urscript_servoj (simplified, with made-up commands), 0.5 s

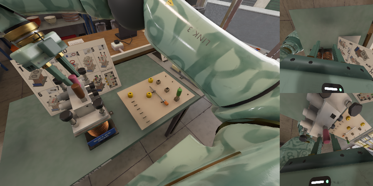R joints 123 -9 -111 53 -105 138 -42, 487 2 287, -26 -27 -93, 72 -70 0, 30. L joints 127 43 -113 86 -104 108 78, 538 276 271, -1 -1 -100, 96 -27 -1, 41. Torso joints 294. Base. Camera 149 -42 520, 54 -35 -76, -54 -84 0
right: servoj([2.1495, -0.1511, -1.9346, 0.9216, -1.8377, 2.4162, -0.7388])
right: rq_move(185)
left: servoj([2.2230, 0.7573, -1.9651, 1.5075, -1.8106, 1.8914, 1.3687])
left: rq_move(161)
set_torso([0.294])
set_base([0.000, 0.000, 0.0000])

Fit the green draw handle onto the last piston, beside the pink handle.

right: servoj([2.2645, 0.0115, -1.9170, 1.0653, -1.7974, 2.4995, -0.6316])
right: rq_move(162)
set_base([0.000, 0.000, -0.0001])
